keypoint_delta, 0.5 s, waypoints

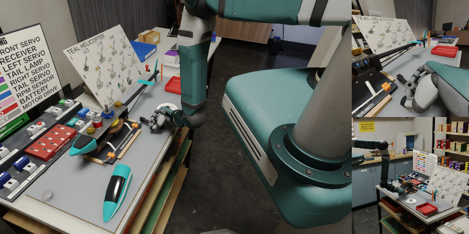R -79 573 658, -72 70 0, -1 0 100, 11, tips 18 29 106, 18 64 109, 6 45 63. Base. Camera 604, 3 63 78, 100 -5 0

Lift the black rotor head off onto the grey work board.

R500492500500501494500501507t500495501i500505500m500500500 B500500500
